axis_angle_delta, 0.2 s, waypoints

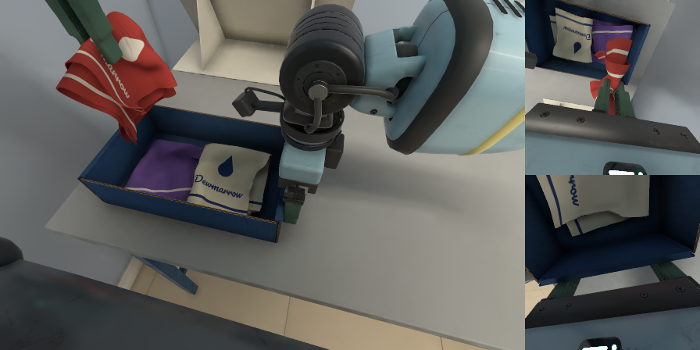R 444 15 37, 1 0 -100, 100 1 1, 103. L 448 259 224, 8 0 -100, 0 100 0, 10. Base. Head 14 55. Camera 229 18 364, 56 14 -82, 24 -97 0

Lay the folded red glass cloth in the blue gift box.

right position: 0.0 0.2 0.0; rotation: 0.79 -0.61 0.05 0.2
left rotation: -0.12 0.94 0.32 0.1; gripper: 0.5
base: 0.0 0.0 0.0
